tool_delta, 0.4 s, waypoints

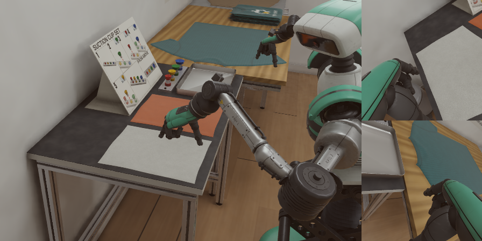R 420 664 1737, 1 100 0, -57 1 82, 71, tips 15 -12 123, 15 104 124, 6 44 74, -10 41 66, -21 39 60. L 25 630 990, 5 99 15, 96 -1 -28, 72, tips 15 12 123, 16 -106 124, 6 -43 75, -10 -40 66, -21 -39 60. Base. Camera 772, 2 50 87, 100 -4 0

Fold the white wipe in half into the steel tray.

R500500500500500500499t500500501i500502500m500500500r500500499l500500500 L507498502500498502499t500500501i500500500m500500500r500500500l500500500 B500500500
